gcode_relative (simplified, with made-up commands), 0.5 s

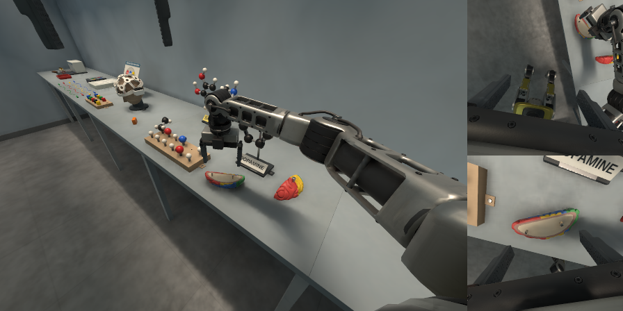R 571 -159 116, -1 0 -100, -50 -86 1, 110. L 403 16 481, 0 0 -100, 0 -100 0, 110. Base. Camera 122 -31 486, 75 -29 -60, -36 -93 0

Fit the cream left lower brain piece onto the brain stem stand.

T1 G91 G1 X1.0 Y1.0 Z-34.2 A-0.3 B-0.1 C-0.1 S109.9
